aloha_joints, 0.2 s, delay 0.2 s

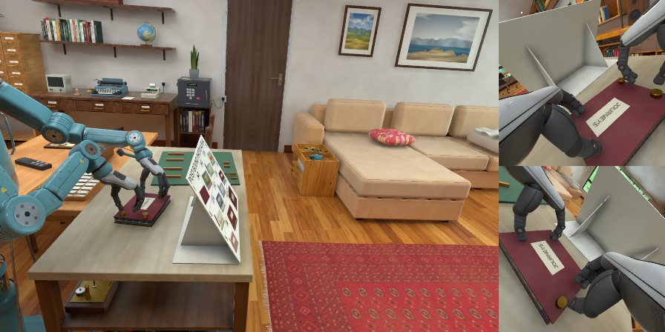R joints 25 16 -48 109 -10 -97 67, 445 -117 862, 1 -1 -100, 93 -37 2, 28, tips 15 25 124, 24 68 125, 5 69 125. L joints 49 2 -36 48 63 -58 -30, 551 -6 842, -21 -27 -94, -66 75 -6, 59, tips 17 -9 124, 21 -83 125, 5 -84 125. Torso joints 360. Base. Camera 293 -1109 1388, 49 79 -36, 86 -51 6
[0.861, 0.039, -0.631, 0.839, 1.095, -1.011, -0.523, 0.62, 0.017, -0.009, 0.124, 0.021, -0.083, 0.125, 0.005, -0.084, 0.125, 0.438, 0.284, -0.840, 1.907, -0.168, -1.687, 1.172, 0.30, 0.015, 0.025, 0.124, 0.024, 0.068, 0.125, 0.005, 0.069, 0.125, 0.360, 0.000, 0.000, 0.000]

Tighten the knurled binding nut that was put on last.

[0.856, 0.036, -0.630, 0.823, 1.097, -1.002, -0.538, 0.61, 0.015, -0.010, 0.124, 0.021, -0.084, 0.125, 0.004, -0.083, 0.125, 0.502, 0.402, -0.789, 1.881, 0.063, -1.487, 0.936, 0.33, 0.015, 0.023, 0.124, 0.024, 0.070, 0.126, 0.006, 0.071, 0.125, 0.359, 0.000, 0.000, 0.000]
